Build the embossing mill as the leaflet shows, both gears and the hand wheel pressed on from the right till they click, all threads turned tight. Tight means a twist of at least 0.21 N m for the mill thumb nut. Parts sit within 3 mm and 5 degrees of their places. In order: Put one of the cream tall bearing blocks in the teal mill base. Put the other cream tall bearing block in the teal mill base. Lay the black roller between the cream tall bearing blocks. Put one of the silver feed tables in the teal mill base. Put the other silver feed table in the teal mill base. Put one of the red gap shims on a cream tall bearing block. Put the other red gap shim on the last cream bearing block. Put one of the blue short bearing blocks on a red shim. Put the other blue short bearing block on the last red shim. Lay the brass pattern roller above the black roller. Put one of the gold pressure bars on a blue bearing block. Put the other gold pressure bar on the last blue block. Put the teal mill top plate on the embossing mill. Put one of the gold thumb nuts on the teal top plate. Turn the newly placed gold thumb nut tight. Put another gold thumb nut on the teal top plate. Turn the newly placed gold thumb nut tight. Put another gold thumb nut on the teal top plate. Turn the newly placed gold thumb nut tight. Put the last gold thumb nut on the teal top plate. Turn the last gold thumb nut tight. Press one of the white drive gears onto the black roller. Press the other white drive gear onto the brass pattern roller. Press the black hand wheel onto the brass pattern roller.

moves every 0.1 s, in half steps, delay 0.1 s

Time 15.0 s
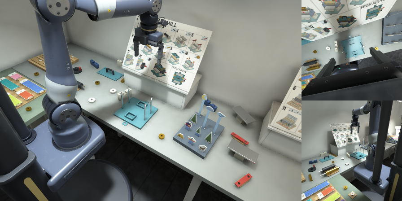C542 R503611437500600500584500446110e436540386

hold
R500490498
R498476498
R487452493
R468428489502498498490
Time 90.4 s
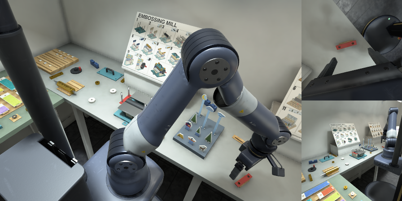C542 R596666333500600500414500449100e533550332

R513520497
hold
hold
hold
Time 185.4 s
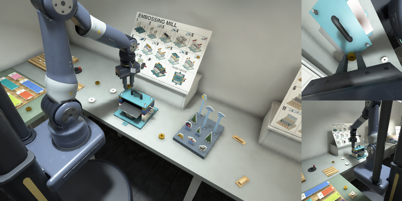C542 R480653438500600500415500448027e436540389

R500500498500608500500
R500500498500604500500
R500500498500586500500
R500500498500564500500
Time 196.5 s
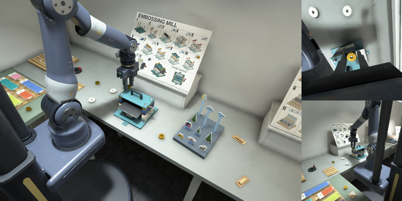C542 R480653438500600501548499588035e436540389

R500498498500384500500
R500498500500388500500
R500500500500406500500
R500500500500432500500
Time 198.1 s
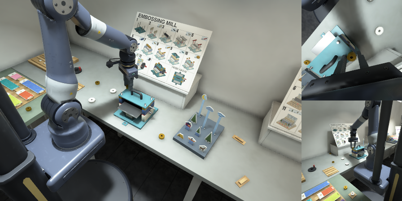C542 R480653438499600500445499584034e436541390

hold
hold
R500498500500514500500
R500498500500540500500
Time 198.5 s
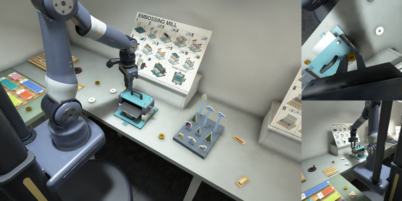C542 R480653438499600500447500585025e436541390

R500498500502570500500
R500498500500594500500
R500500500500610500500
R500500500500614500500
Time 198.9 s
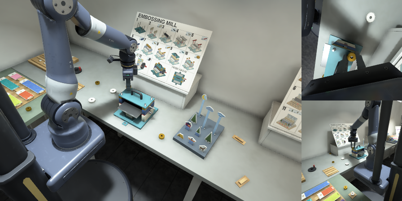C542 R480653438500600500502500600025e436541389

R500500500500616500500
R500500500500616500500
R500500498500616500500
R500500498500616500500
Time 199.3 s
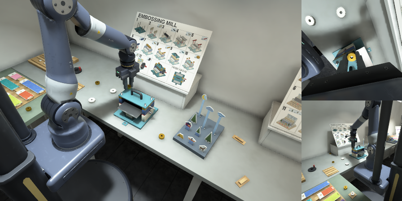C542 R480653438500600501578499563025e436540389

R500500498500618500500
R500500498500616500500
R500500498500614500500
R500500498500616500500
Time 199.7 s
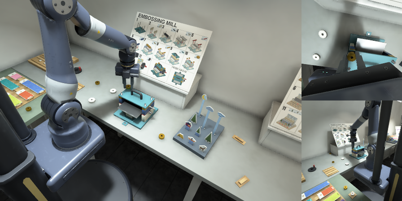C542 R480653438501600500598499480025e436540389

R498500498500616500500
R498500498500614500500
R498500498502616500500
R498500498502616500500
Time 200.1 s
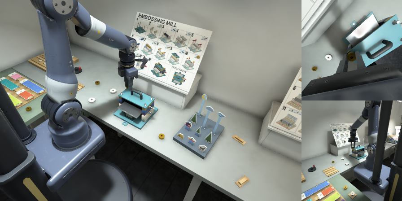C542 R480653438501600499547499412025e436541390

R498500498502616502500
R498500500502614502500
R498500500500618502500
R498500500500614500500
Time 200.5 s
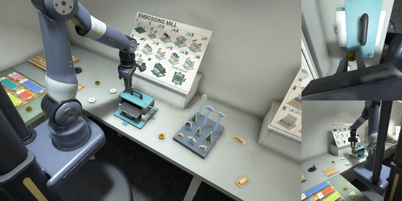C542 R480653438500600499462500408025e436541390

R498500500500616500500
R498500500502618502500
R498500500502616500500
R498500500500614500500
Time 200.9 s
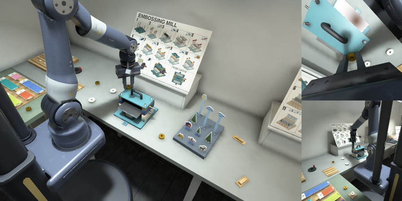C542 R480653438500600500404500471025e436541390

R498500500500604500500
R498500500500584500500
R500500500500556500500
R500500500500524500500
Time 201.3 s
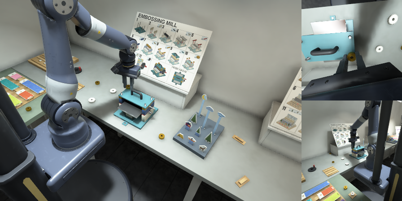C542 R480653438500600500408500540025e436541390

hold
hold
R500498500500498500510
hold
R500500500500496500500
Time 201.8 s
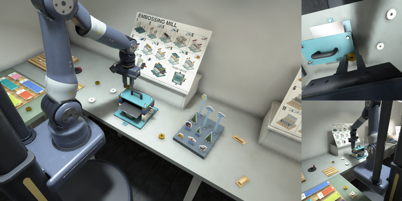C542 R480653438500600500411500545028e436541390

R500500498500490500500
R500500498500470500500
R500500498500446500500
R500500500500420500500
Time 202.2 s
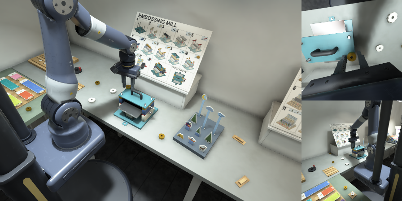C542 R480653438500600500406500534035e436541390

R500498500500402500500
R500498500500392500500
R500500498500390500500
R500500498500392500500
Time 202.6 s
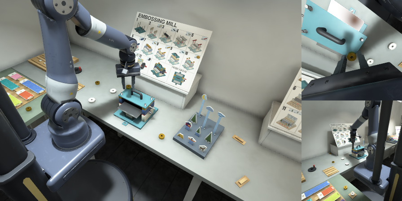C542 R480653438500600500406500466035e436541390

R500500498500390500500
R500500500500390500500
R500500500500388500500
R500498498500390500500
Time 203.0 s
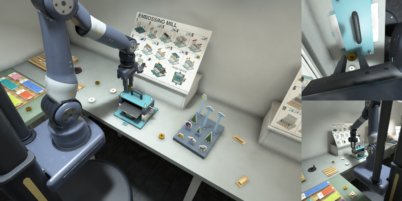C542 R480654438500600499462500408035e436541390

R500498498500392500500
R500500500500392500500
R500500500500392500500
R500500498500390500500
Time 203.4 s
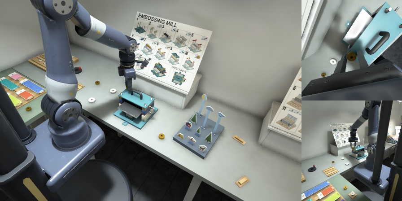C542 R480653438501600500543500410035e436541390

R500500498500390500500
R500500500500390498500
R500498500500390498500
R500498500500392500500
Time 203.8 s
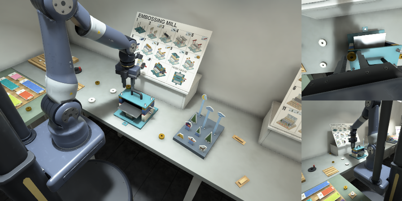C542 R480654438501600500596499472035e436540389

R500500500500390500500
R500500498500390500500
R500500498500390500500
R500500500500390498500
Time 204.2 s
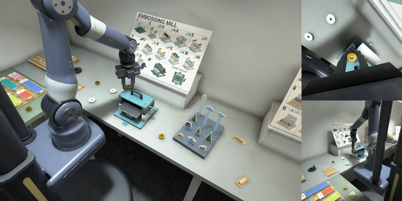C542 R480653438500600501586499551035e436540389

R500500500500390498500
R498498498500390500500
R500498498500396500500
R500500500500412500500
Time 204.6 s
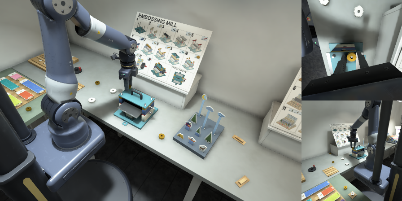C542 R480653438500600501519499598035e436540389

R500500500500432500500
R500500498500464500500
hold
hold
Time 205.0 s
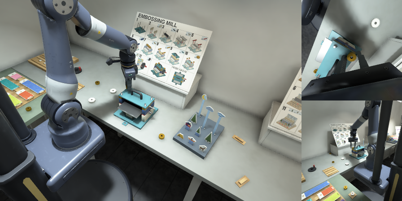C542 R480653438499600500469499595035e436541390

hold
R500498500500500500480
hold
hold
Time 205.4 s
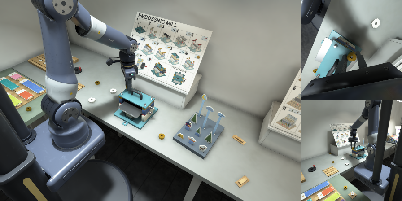C542 R480653438499600500469500595027e436541390

hold
R500500500500514500500
R500500500500538500500
R500500500500566500500
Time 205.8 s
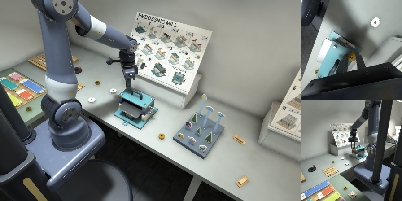C542 R480653438499600500476500597025e436541390

R500500500500592500500
R500500500500606500500
R500500498500610500500
R500500498500612500500
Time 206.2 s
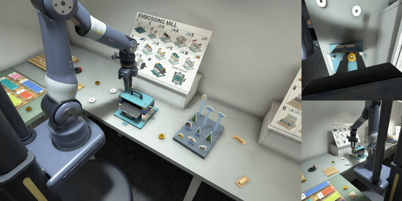C542 R480653438500600501545499589025e436541389

R500500498500610500500
R500500498500610500500
R500500498500610500500
R500500498500610500500
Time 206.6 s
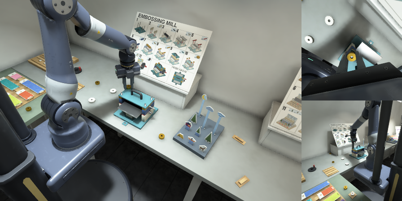C542 R480653438501600500597499526025e436540389

R500500498500610500500
R500500498500612500500
R498500498500610500500
R498500498500610500500
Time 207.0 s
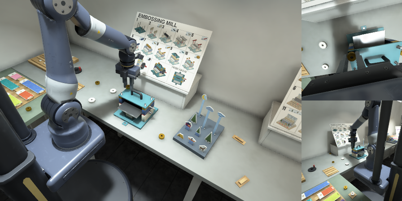C542 R480654438501600500584499445025e436541390

R498500498500610500500
R498500498502612502500
R498500498502610502500
R498500498500610500500
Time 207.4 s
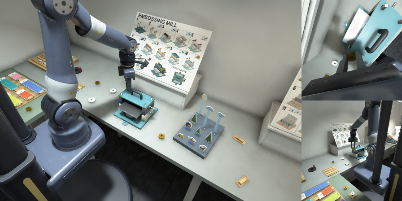C542 R480654438501600499515499401025e436541390

R498500498500612500500
R498500500500610500500
R498500500500610500500
R498500500502612500500
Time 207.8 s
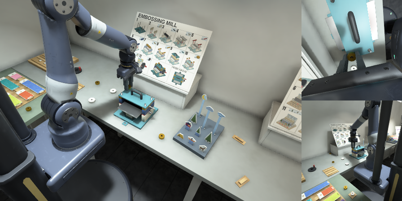C542 R480654438500600499437500423025e436541390

R498500500502610500500
R498500500502612500500
R498500500502612500500
R498500500502598500500
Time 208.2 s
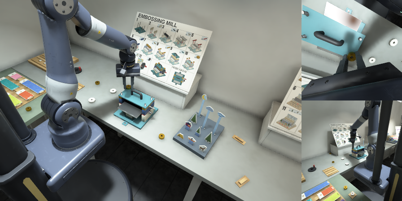C542 R480654438500600500400500495025e436541390

R498500500502580502500
R500500500500552502500
hold
R500500500502504500500
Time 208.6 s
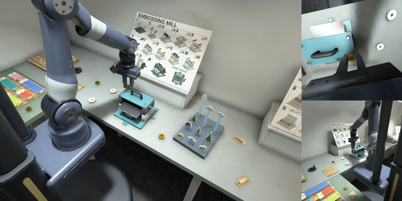C542 R480654438500600500411500545025e436541390

hold
hold
R500500500500500500510
R500500500500498500500
R500500500502496500500
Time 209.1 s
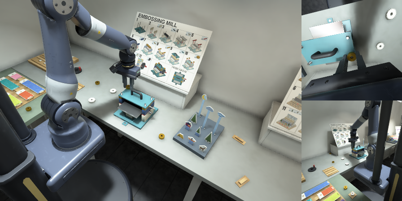C542 R480654438500600500411500545031e436541390

R500500498502490500500
R500498498500470500500
R500498500500446500500
R500500500500422500500
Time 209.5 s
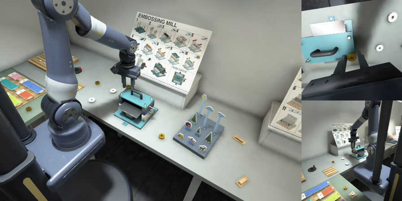C542 R480654438500600500406500535035e436541390

R500500498500402500500
R500500498500392500500
R500500500500392500500
R500500500500390500500
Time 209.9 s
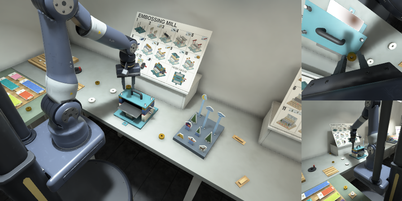C542 R480654438500600500406500467035e436541390

R500498498500390500500
R500498498500390500500
R500500500500390498500
R500500500500392498500
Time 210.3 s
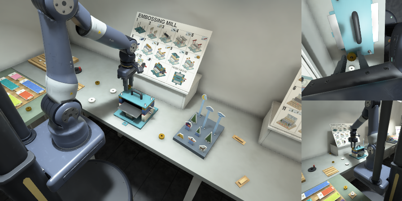C542 R480654438500600499462499407035e436541390

R500500498500390500500
R500500498500392500500
R500500500500390500500
R500498500500390500500
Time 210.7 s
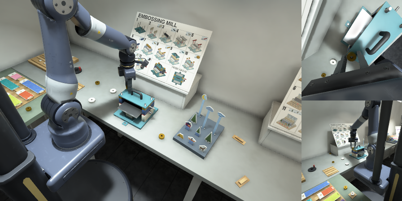C542 R480654438501600500543500409035e436541390

R500498500500390500500
R500500498500390500500
R500500498500388500500
R500500500500390498500
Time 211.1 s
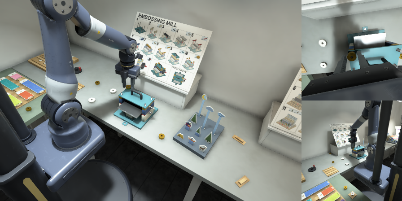C542 R480654438501600500596500471035e436541390

R500500500500390498500
R500500500500392500500
R500500498500390500500
R500498498500392498500
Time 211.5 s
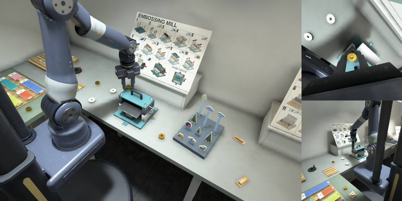C542 R480654438500600501586499551035e436541390

R500498500500392498500
R500500500500390500500
R500500500500392500500
R500500498500412500500
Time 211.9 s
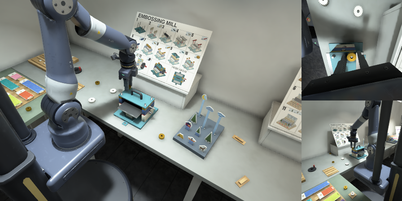C542 R480654438500600501520499598035e436541390

R498500498500434500500
R500500498500464500500
R500498500
hold
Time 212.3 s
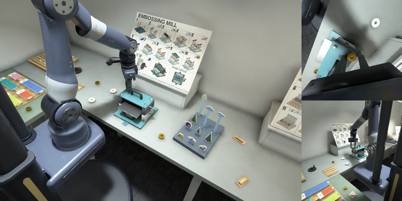C542 R480654438499600501470499595035e436541390

hold
R500500498500500500480
hold
hold
hold
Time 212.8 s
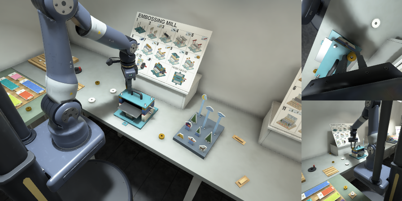C542 R480654438499600501469499595026e436541390

R500500500500504500500
R500500500500526500500
R500500500500554500500
R500500500500584500500
